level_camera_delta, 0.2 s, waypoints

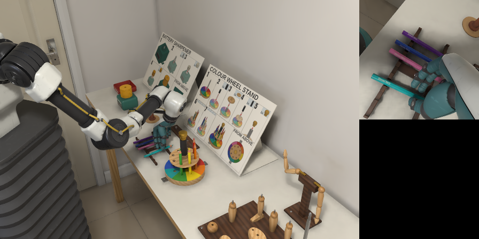R -122 918 1197, -4 93 -37, -49 31 81, 14, tips 15 32 124, 24 61 125, 6 61 125, -9 40 66, -21 39 59. Base. Camera 1746, -3 55 83, 100 5 0

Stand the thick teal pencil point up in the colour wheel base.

R501509498500500500501t500500500i500500500m500500500r500500500l500500500 B500500500
